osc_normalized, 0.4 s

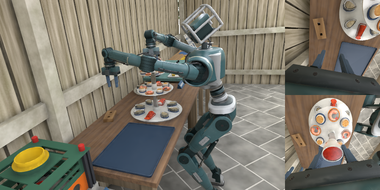R 362 115 1124, -6 17 -98, -95 -33 0, 57. L 559 338 1053, 0 0 -100, -100 4 0, 46. Base. Camera -141 1450 1446, 39 -86 -35, -92 -37 -10

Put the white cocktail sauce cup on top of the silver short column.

[0.002, 0.000, -0.060, 0.000, 0.000, 0.000, 0.13, 0.000, 0.000, 0.000, 0.000, 0.000, 0.000, 0.17, 0.000, 0.000, 0.000]
